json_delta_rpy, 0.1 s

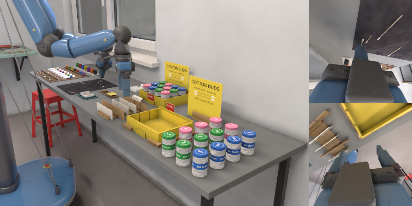R 483 -416 162, 0 0 -100, 0 -100 0, 94. L 477 395 36, -17 39 -91, -92 -40 0, 1. Base. Camera 275 -1599 511, 26 91 -32, 96 -28 -1

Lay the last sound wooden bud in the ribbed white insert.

{"left": {"position": {"x": -6.3, "y": -20.0, "z": 3.0}, "rotation": {"roll": 0.0, "pitch": 0.0, "yaw": -0.3}, "grip": 0.00}}
